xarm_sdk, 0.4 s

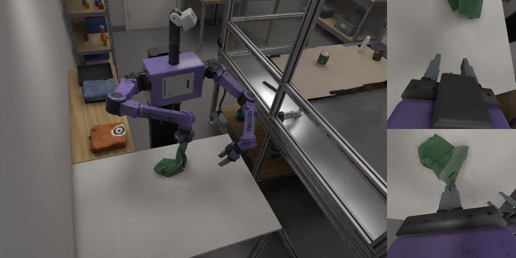R 468 -99 214, 0 0 -100, -26 96 0, 2. L 551 103 113, -26 -51 -82, -89 46 0, 52. Base. Camera 1357 -528 1329, -63 34 -70, 41 91 7
right.set_servo_cartesian([467.8, -98.8, 213.8, -180.0, 0.0, -164.7])
right.set_gripper_position(20)
left.set_servo_cartesian([550.7, 102.8, 113.5, 179.9, -34.9, -117.1])
left.set_gripper_position(466)
base.move(0.0, 0.0, 0.0)

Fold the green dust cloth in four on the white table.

right.set_servo_cartesian([458.2, -124.6, 194.0, -180.0, 0.1, -175.3])
right.set_gripper_position(0)
left.set_servo_cartesian([550.7, 102.9, 113.5, 179.9, -34.9, -117.1])
